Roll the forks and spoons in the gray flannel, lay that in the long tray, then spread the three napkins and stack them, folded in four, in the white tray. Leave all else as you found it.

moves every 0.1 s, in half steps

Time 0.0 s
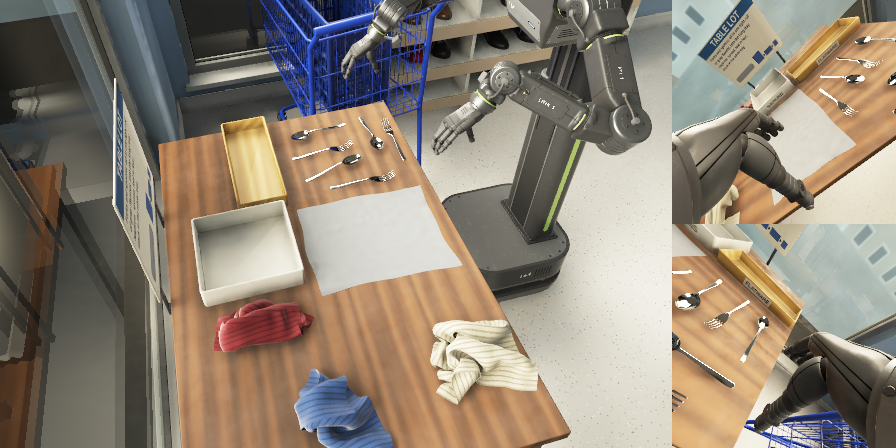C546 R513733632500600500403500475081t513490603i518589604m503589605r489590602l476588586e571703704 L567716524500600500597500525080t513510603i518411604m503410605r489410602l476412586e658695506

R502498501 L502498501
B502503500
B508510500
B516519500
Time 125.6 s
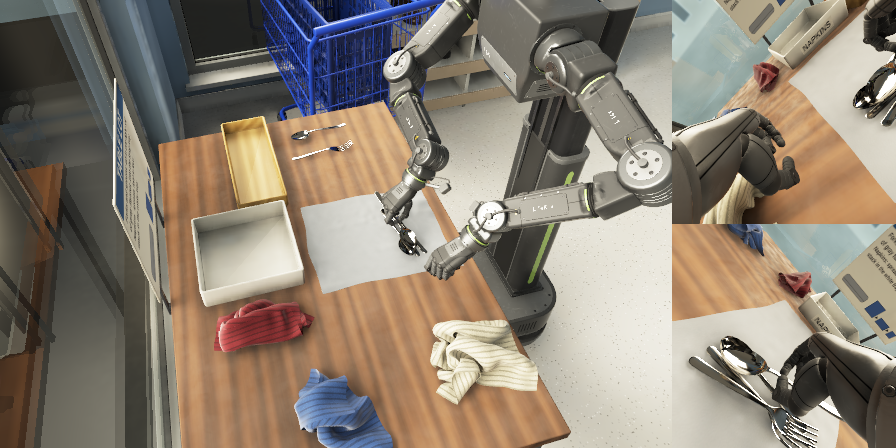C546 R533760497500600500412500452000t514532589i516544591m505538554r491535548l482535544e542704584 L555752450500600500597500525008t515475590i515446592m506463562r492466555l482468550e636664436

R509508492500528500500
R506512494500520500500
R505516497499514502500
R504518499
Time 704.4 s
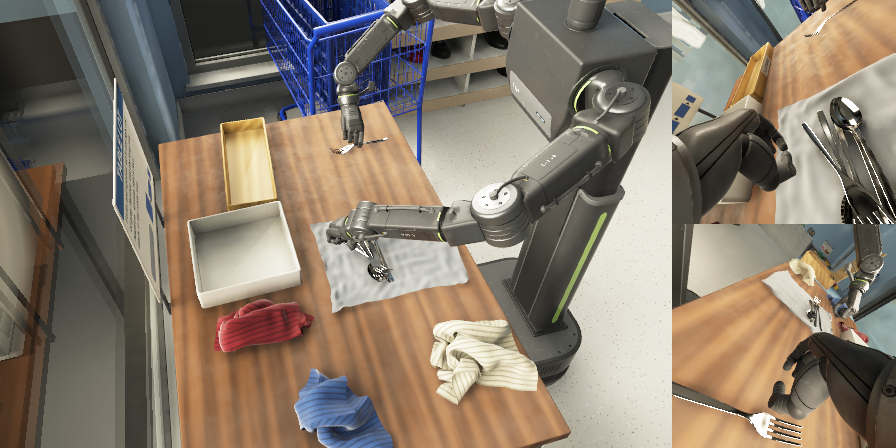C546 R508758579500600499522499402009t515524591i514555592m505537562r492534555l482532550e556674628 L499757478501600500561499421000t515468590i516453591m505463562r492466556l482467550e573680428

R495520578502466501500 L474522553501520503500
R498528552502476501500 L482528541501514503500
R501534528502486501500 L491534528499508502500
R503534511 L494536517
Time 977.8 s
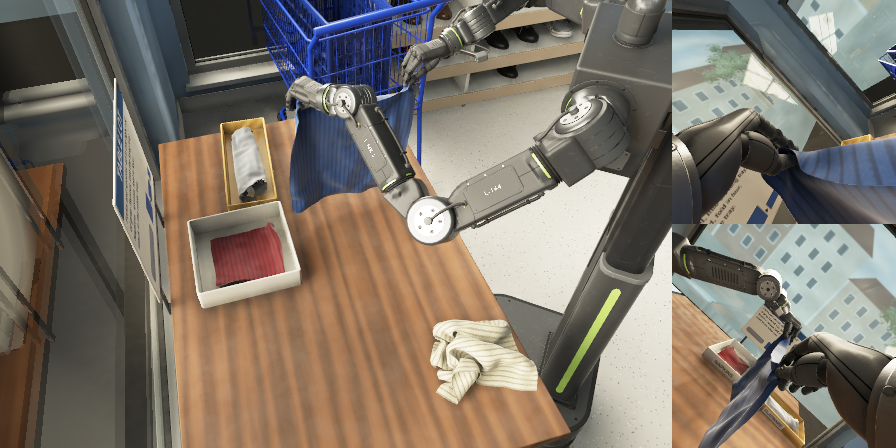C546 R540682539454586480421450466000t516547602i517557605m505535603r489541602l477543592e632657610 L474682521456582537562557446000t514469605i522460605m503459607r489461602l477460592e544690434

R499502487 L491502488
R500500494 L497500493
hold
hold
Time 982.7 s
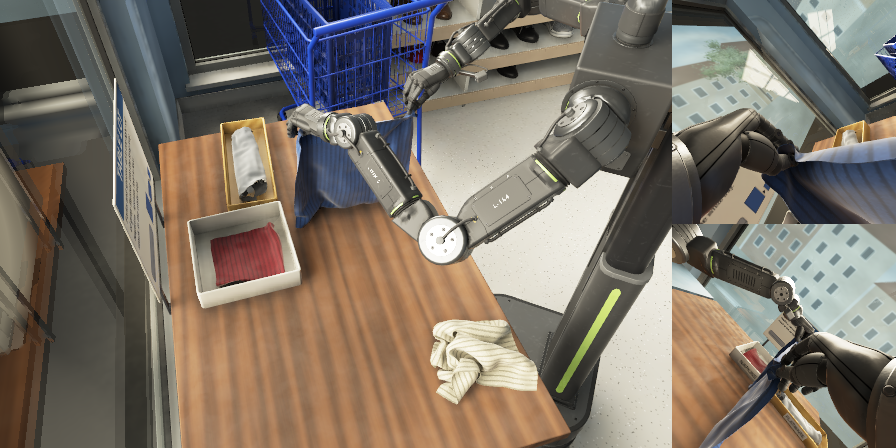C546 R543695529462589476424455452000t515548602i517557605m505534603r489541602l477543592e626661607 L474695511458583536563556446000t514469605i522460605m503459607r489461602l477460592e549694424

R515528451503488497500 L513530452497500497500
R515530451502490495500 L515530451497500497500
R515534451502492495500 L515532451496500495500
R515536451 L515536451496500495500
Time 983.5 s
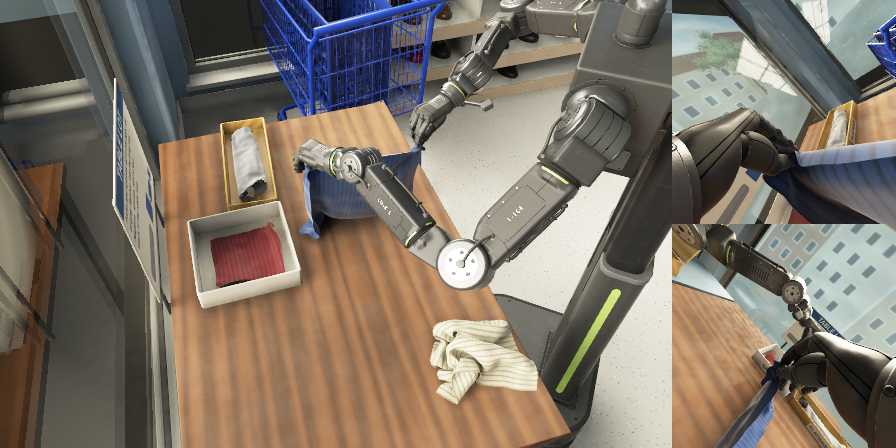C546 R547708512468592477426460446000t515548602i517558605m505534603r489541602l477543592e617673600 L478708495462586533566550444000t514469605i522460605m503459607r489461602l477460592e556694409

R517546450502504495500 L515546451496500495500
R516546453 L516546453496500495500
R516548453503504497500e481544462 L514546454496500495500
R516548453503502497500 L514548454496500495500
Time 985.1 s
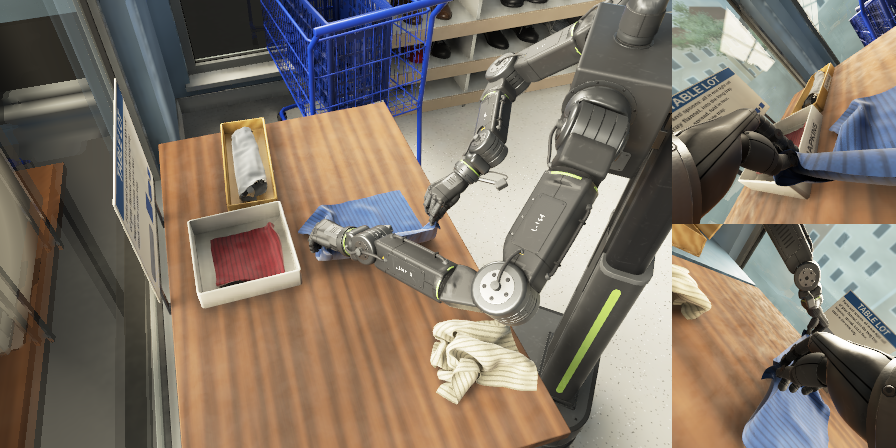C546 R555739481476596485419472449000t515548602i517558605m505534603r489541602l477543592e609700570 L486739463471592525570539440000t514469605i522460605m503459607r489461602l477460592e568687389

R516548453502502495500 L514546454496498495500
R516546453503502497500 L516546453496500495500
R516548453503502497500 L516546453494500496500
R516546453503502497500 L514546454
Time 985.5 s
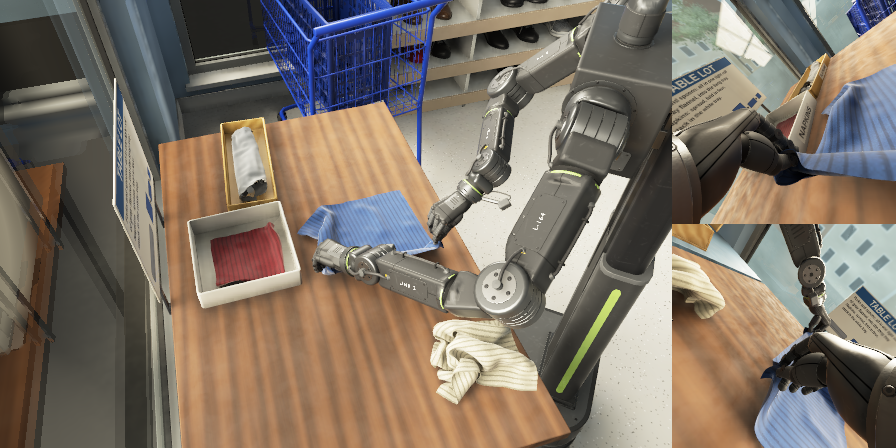C546 R557749472479597487417475450000t515548602i517558605m505534603r489541602l477543592e610706561 L488748454473594523571535439000t514469605i522460605m503459607r489461602l477460592e568684387

R516548453502504495500 L514546454496500495500
R516546453502504495500e501518444 L514546454496500495500
R516548453502504495500 L516546453496500495500
R514546454503502497500 L516546453496500495500
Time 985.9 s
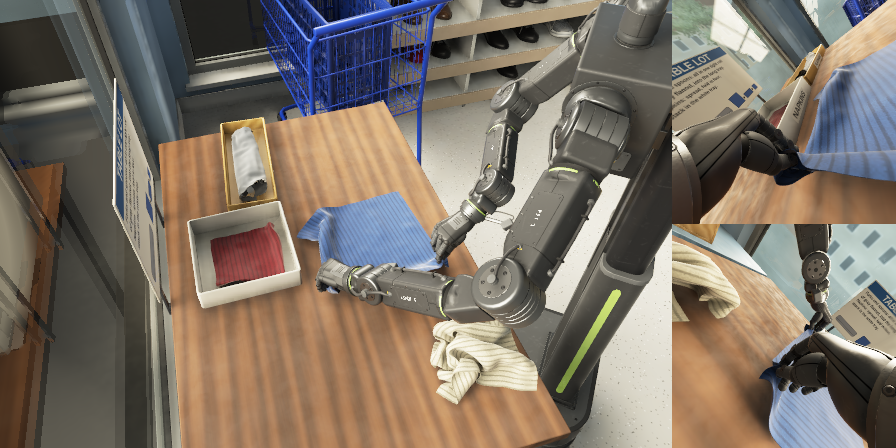C546 R559757464481598489416478451000t515548602i517558605m505534603r489541602l477543592e611709552 L490757446476595521572532438000t514468605i522460605m503459607r489461602l477460592e566681386

R516544455503502497500e516522442 L514542454496500495500
R513536458e526524442 L513536456494500496500
R513528463501500497500e531524447 L513528463
R513522467501500497500e526518453 L513520467497500497500
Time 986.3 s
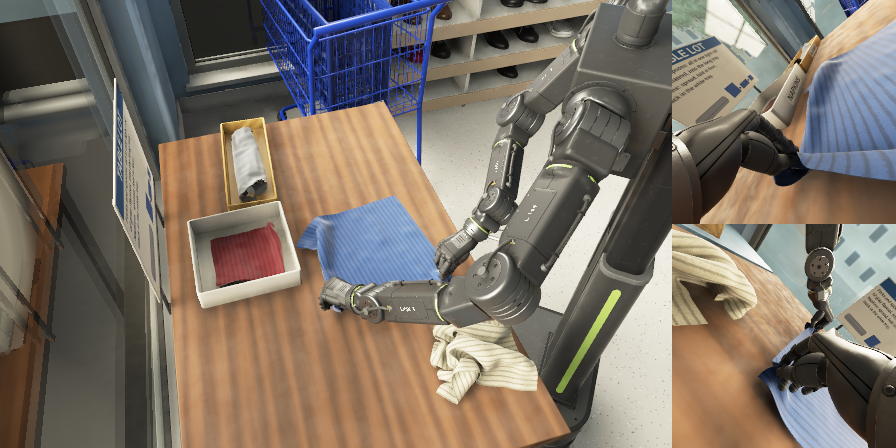C546 R561763456483598491415480452000t515548602i517558606m505534603r489541602l477543592e614713543 L492764438478596519573529438000t514468605i522460605m503459607r489461602l477460592e564678386

R512518470501500497500 L512514471497500497500
R510514472501500497500 L510512472497500497500
R509510479 L509508479497500497500
R507508486 L505506485
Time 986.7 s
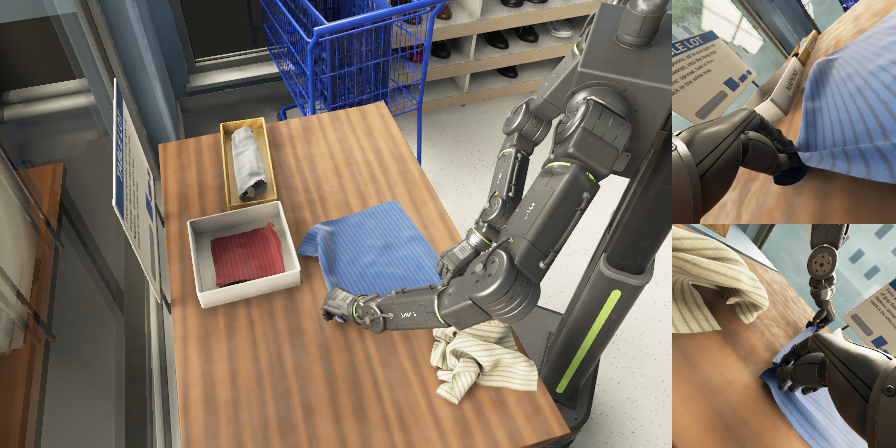C546 R562766451485598491414482451000t515548602i517558605m505534603r489541602l477543592e616714537 L494766433480596518573527437000t514468605i522460605m503459607r489461602l477460592e563676386

R506504493
L503500497
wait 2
Lt501477490
Lt500484494i495506498m500503497r500496501l498496500
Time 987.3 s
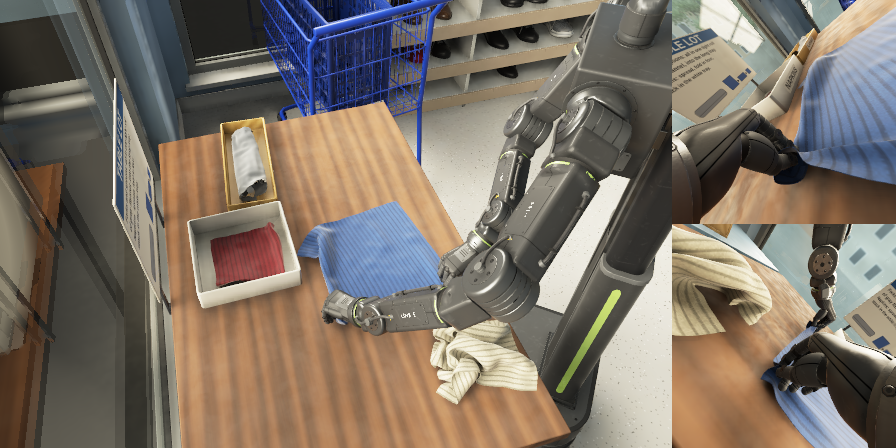C546 R563767451485598491414482451000t515548602i517558606m505534603r489541602l477543592e616714536 L494767432480597517573526437000t514468605i522460605m503459607r489461602l477460592e562676386

Lt499498498i496495500m500490500r499487501l498489500
Lt499509499i497485501m500487499r499485501l499482501
Lt500511500i499488500m501488500r500487500l500486500
Lt500512501i499489499m501491499r501492499l501493499
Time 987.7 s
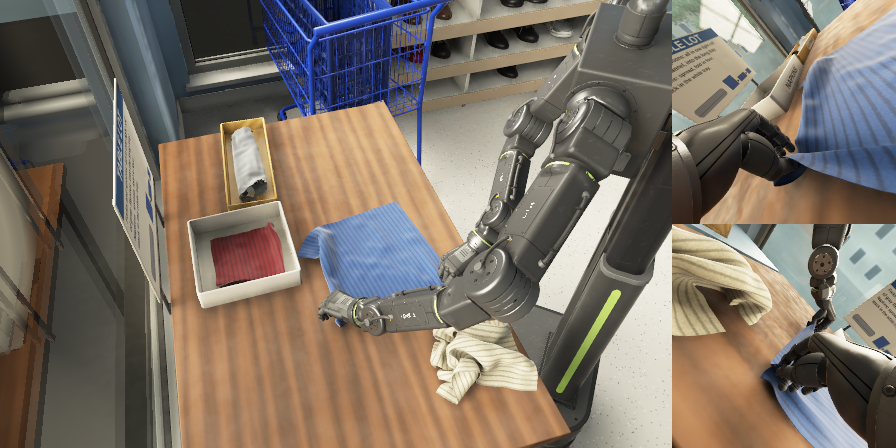C546 R563767450485598491414482451000t515548602i517558605m505534603r489541602l477543592e616715536 L494767432480597517573526437012t513474604i518450606m503448606r488447603l476444593e562676386

Lt500506500i499493499l501497499
Lt500501500m500498499
Li500498500r500499500
Lt500499500
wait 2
L502498499
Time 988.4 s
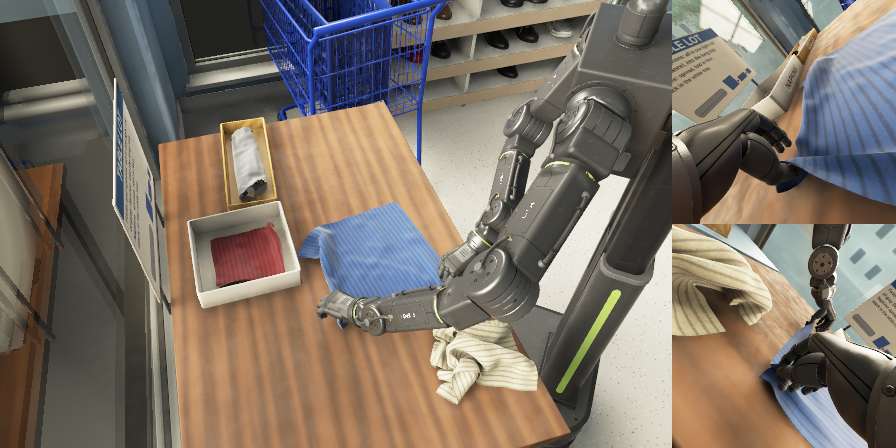C546 R563767451485598491414482451000t515548602i517558605m505534603r489541602l477543592e616714536 L494767432480597517573526437023t513479604i518443605m503443605r489443602l477441592e562676386

hold
L501498497
L501498497
L498498494
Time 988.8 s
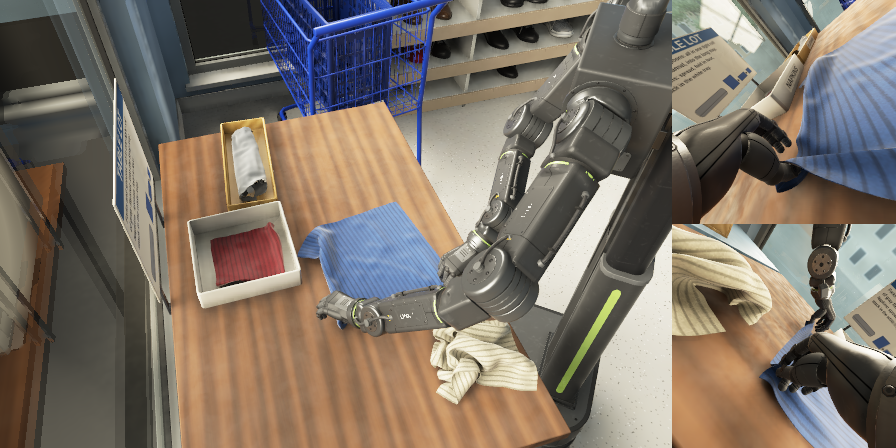C546 R563767451485598491414482451000t515548602i517558605m505534603r489541602l477543592e616714536 L493767432480597517573526437023t513479604i518443605m503443605r489443602l477441592e562676386

L493498492
L489498487t499499500
L486498486
L487498484
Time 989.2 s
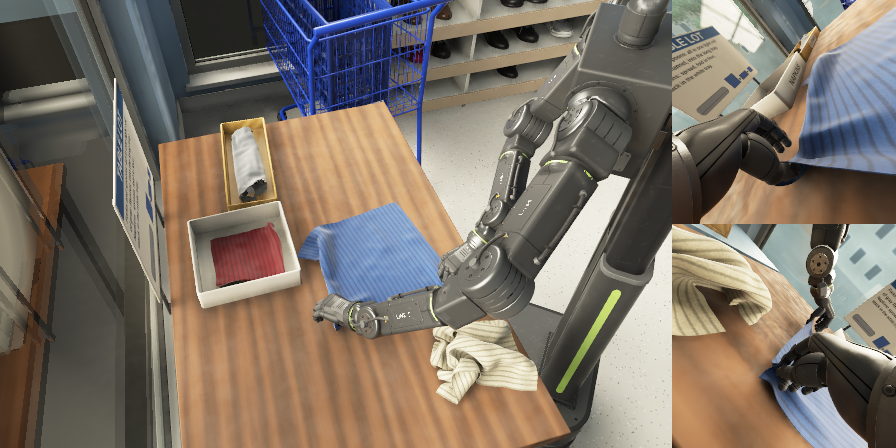C546 R563767451485598491414482451000t515548602i517558605m505534603r489541602l477543592e616714536 L491767430480597517573526437022t513478604i518443605m503443605r489443602l477441592e561675387

L485500484
L485500484
L485498484
L487498484t498500500
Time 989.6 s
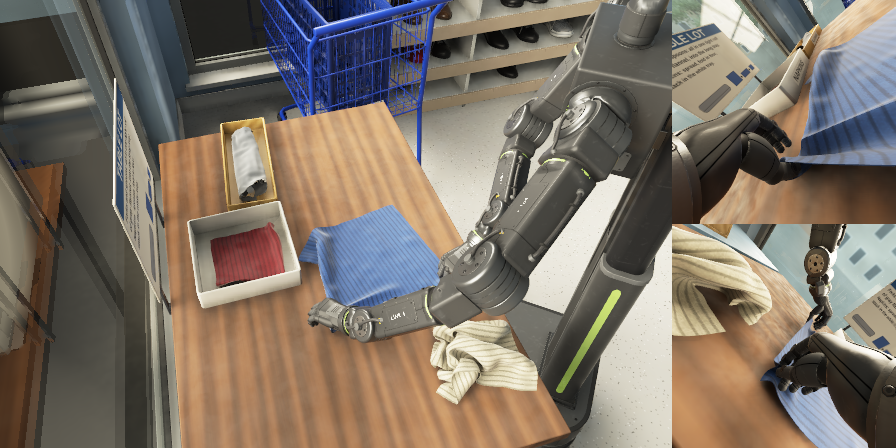C546 R563767451485598491414482451000t515548602i517558606m505534603r489541602l477543592e616714536 L488767427480597517573526437022t514478605i518443605m503443605r489443602l477441592e559675388

L486498482t497500500
L487498477
Ri500485496 L488498475t496499500
L487496473
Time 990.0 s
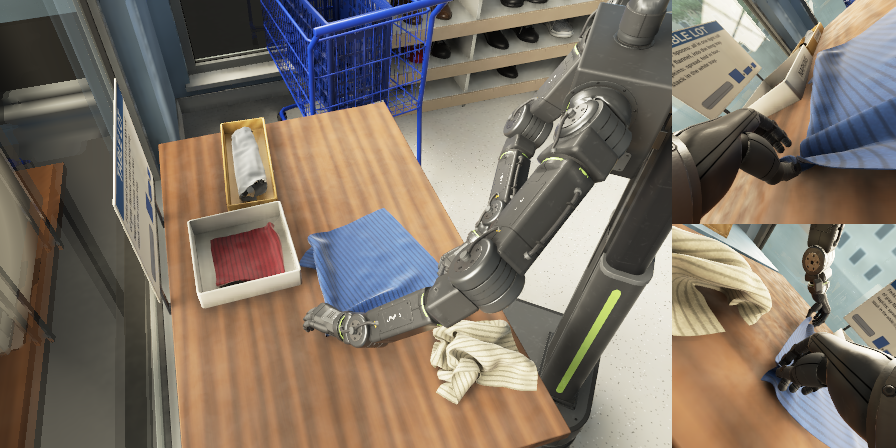C546 R563767451485598491414482451000t515548602i518559606m505534603r489541602l477543592e616714536 L486767423480597517573526437022t514478605i518443605m503443605r489443602l477441592e557674390

L488496475
L486496475
L489492477500498500500
L491484478497498499500t501500500
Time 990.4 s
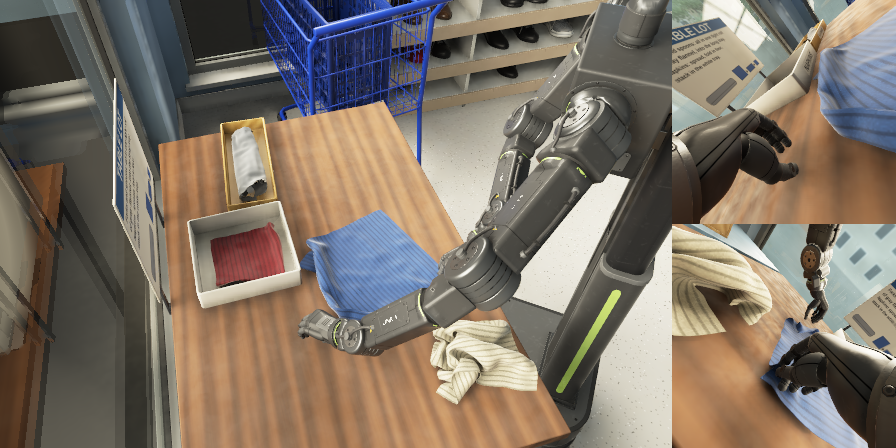C546 R563767450485598491414482451000t516548602i518558606m505534603r489541602l477543592e616715536 L483766419480597517574526437021t510477605i518443605m503443605r489443602l477441592e556674391

L496470480497496499500t502501500
L501456480497494497500
L505448481497492497500
L508444482499492496500
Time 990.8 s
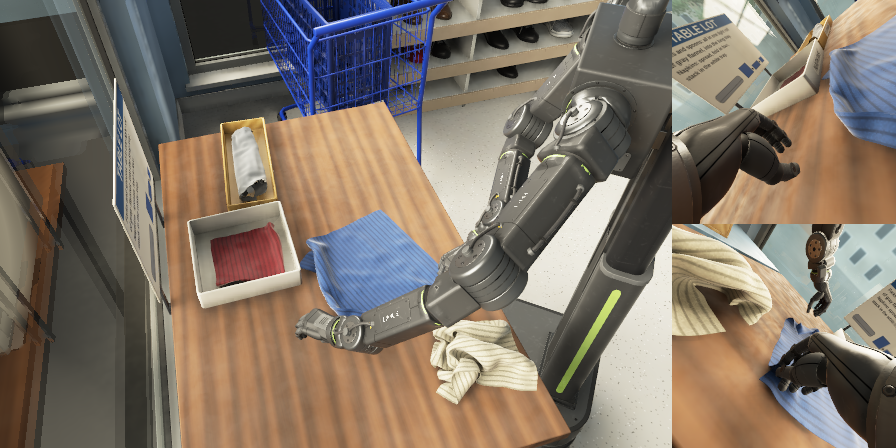C546 R563767451485598491414482451000t516548602i518558606m505534603r489541602l477543592e616715536 L483760415481597514576524439022t512478605i518443605m503443605r489443602l477441592e557669387

L508444482499492496500
L506444483499492496500
L505452485497494497500
L504462490499496498500
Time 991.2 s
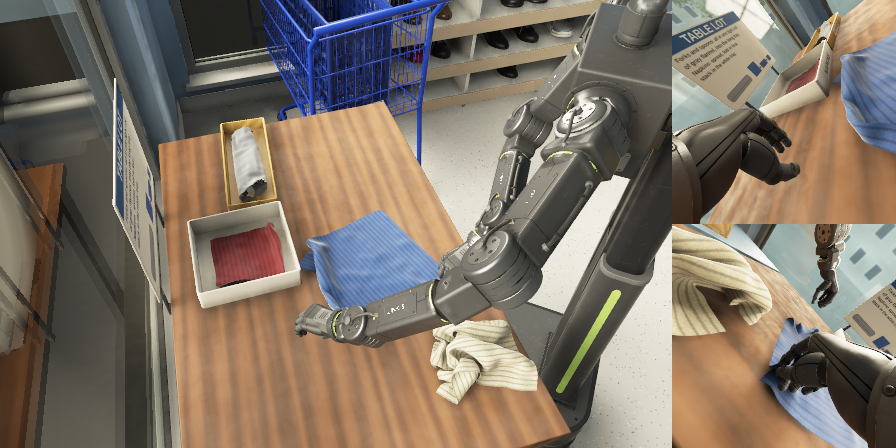C546 R563767451485598491414482451000t516548602i518558606m505534603r489541602l477543592e616715536 L484751412483598512579521442022t512478605i518443605m503443605r489443602l477441592e559661383

L504478494499498498500
L505488496
hold
hold
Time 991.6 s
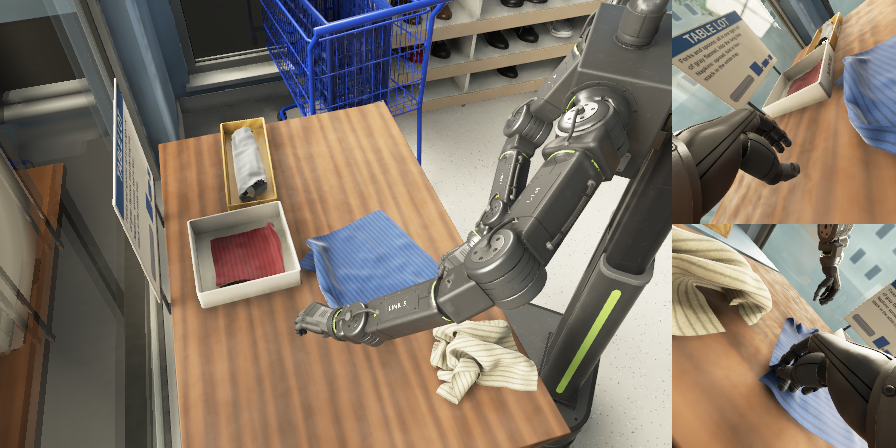C546 R563767451485598491414482451000t515548602i518558606m505534603r489541602l477543592e616715536 L484749412483598512580521443022t512478605i518443605m503443605r489443602l477441592e560659381

hold
L503498501
hold
L501498504
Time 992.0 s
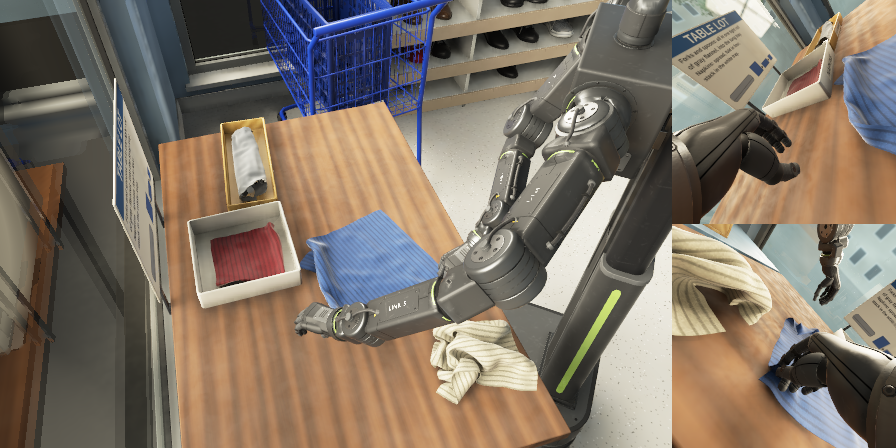C546 R563767451485598491414482451000t515548602i518558606m505534602r489541602l477543592e616715536 L484749412483598512580521443022t512478605i518443605m503443605r489443602l477441592e560659381

hold
hold
hold
hold
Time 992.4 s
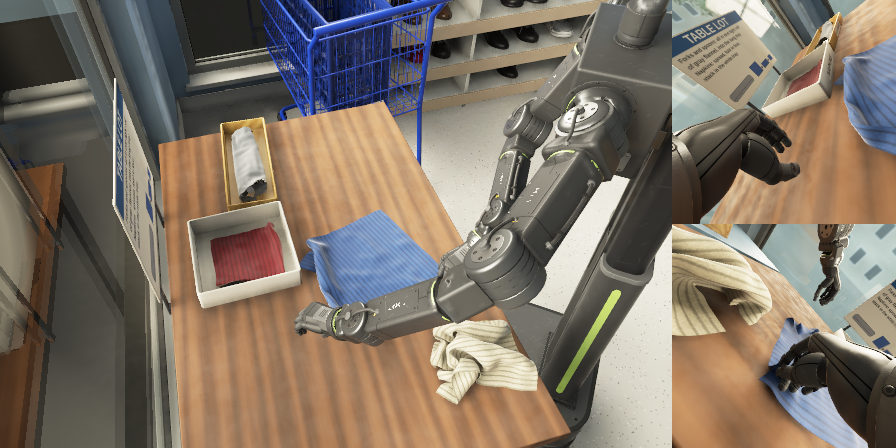C546 R563767451485598491414482451000t515548602i518558606m505534602r489541602l477543592e616715536 L484749412483598512580521443022t512478605i518443605m503443605r489443602l477441592e560659381

hold
hold
hold
hold
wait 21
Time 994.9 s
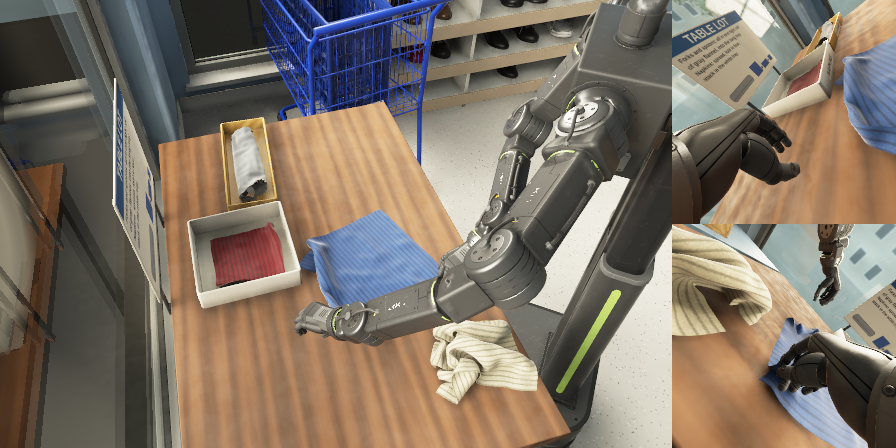C546 R563767451485598491414482451000t515548602i518558606m505534602r489541602l477543592e616715536 L484749412483598512580521443022t512478605i518443605m503443605r489443602l477441592e560659381

hold
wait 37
Le506508498
hold
Le513518495
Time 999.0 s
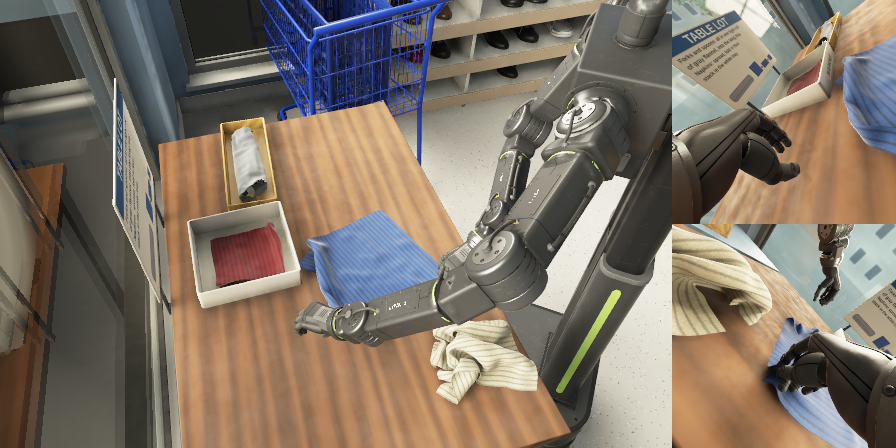C546 R563767451485598491414482451000t515549601i519557606m504533602r489541602l477543592e616715536 L484749412483598512580521443022t512478605i518443605m503443605r489443602l477441592e561660381

hold
Le515524494
hold
Le519522494
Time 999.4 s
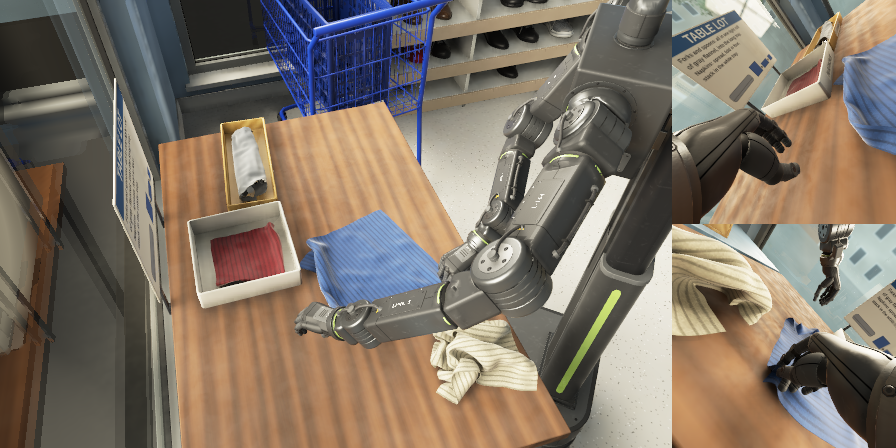C546 R563767451485598491414482451000t515549601i519557606m504533602r489541602l477543592e616715536 L484749412483598512580520443022t512478605i518443605m503443605r489443602l477441592e563663380

hold
Rt500508496i499488497m500502501r500502500l500502500 Lt500506500i500494500m500494500r500494500l500494500e516522496
Rt499491502i499496499m499513504r500508501l498508501e506504493 L503496501t500510500i500490500m500490500r500490500l500491500
Rt498473504i499506500m499528504r499522501l499520501 Ll500491500
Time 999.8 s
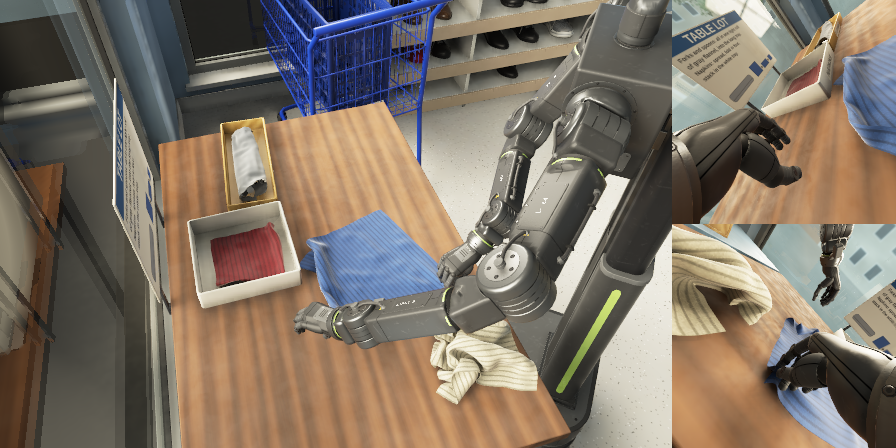C546 R563767451485598491414482451000t514546602i519557606m504538603r489546603l476548593e617715536 L484749412483598512580520443036t512485605i518436605m503436605r489436602l477434592e565665379

Rt498464503i499509499m500531503r499523500l500520500
Rt498469501i499510500m499523501r501517499
Rt499484499l501508499
Rl501505499
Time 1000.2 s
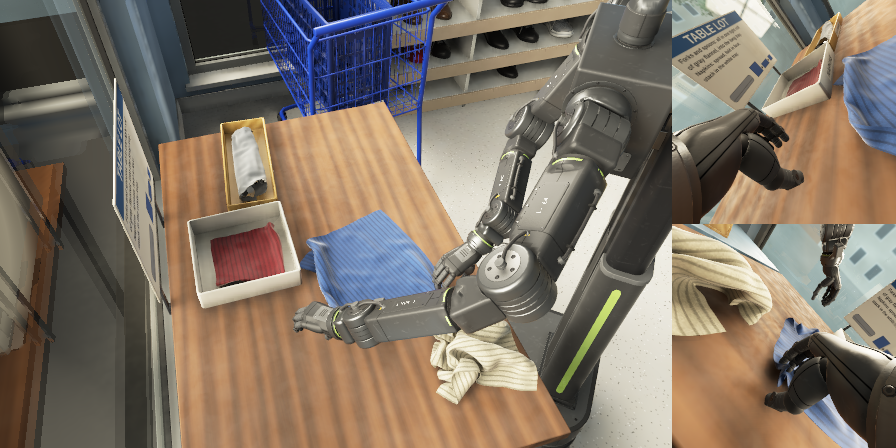C546 R563767451485598491414482451041t512513604i517567605m503566606r490567602l476566592e617715535 L484749412483598512580521443042t512488605i518433605m503433605r489433602l477431592e565665379

hold
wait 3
R502498499 L503496501
L503494501
hold
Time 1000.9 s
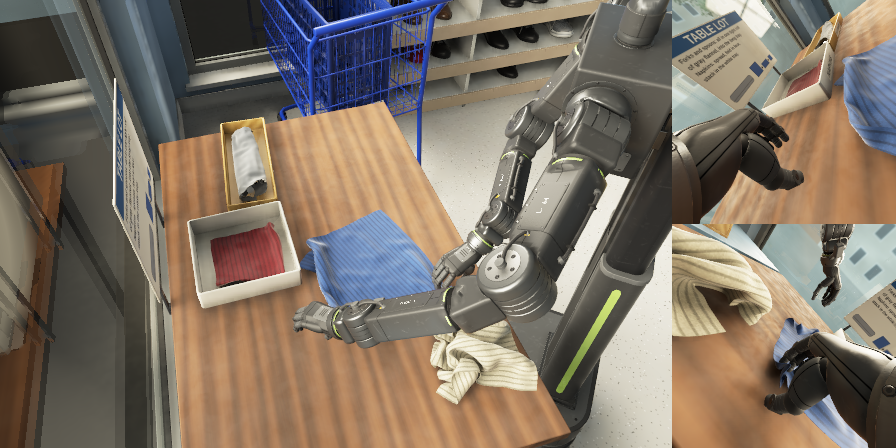C546 R563767450485598491414482451042t512512604i517567605m503566606r490567602l477569592e617715535 L484749412483598512580521443042t512488605i518433605m503433605r489433602l477431592e565665379

L502494499
L503494501
L504492500
R503494501 L508492503500498500500
